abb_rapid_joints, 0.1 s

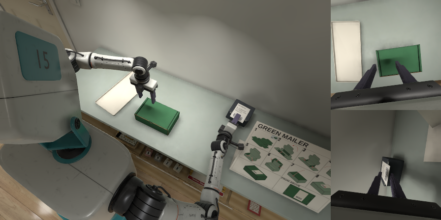R joints 19 36 -21 81 -10 -23 141, 694 -394 883, 96 -10 -27, -27 3 -96, 30. L joints 93 22 -95 86 88 -84 67, 519 76 952, 11 0 -99, 3 -100 0, 70. Torso joints 385. Base. Camera 9 -316 1776, 49 27 -83, 50 -87 2
T_ROB_R: MoveAbsJ [19.0,35.6,-21.3,81.2,-9.8,-23.1,141.5], vmax, fine, tool0;
T_ROB_R: g_MoveTo 30.0;
T_ROB_L: MoveAbsJ [93.4,21.7,-94.8,86.5,87.8,-84.4,66.7], vmax, fine, tool0;
T_ROB_L: g_MoveTo 70.5;
Set_torso [385.2];
Set_base [0.0,0.0,0.0];

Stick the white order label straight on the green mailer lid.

T_ROB_R: MoveAbsJ [19.1,35.7,-21.3,81.4,-9.6,-23.3,141.4], vmax, fine, tool0;
T_ROB_R: g_MoveTo 0.0;
